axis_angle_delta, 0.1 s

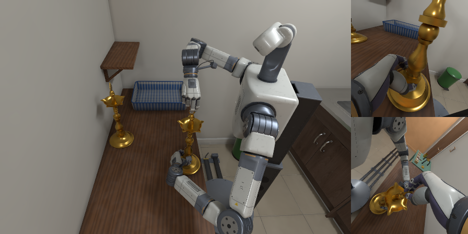R 328 99 1210, -1 0 -100, -30 95 0, 0, tips 14 41 123, 24 52 124, 5 58 126, -10 43 56, -22 42 51. L 328 102 851, -49 -60 -64, -71 69 -10, 40, tips 15 -20 124, 24 -78 125, 6 -72 125, -10 -43 56, -22 -42 51. Base. Camera 261 772 1721, 16 -75 -64, -97 -24 4

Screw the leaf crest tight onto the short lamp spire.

right position: 0.3 0.1 -0.1; rotation: 0.03 -0.07 -1.00 0.5; thumb: 1.2 3.3 -1.9; index: -0.4 -1.3 -0.6; middle: 0.0 -2.0 -1.1; ring: 0.0 -0.1 0.0; little: 0.0 0.0 0.0
left position: 0.2 0.1 -0.1; rotation: 0.32 0.51 0.79 0.5; gripper: 2.6; thumb: 0.5 -3.2 -1.0; index: -0.2 1.7 -0.3; middle: -0.1 1.6 -0.5; ring: 0.0 0.1 0.0; little: 0.1 0.1 0.1
base: 0.0 0.0 0.0
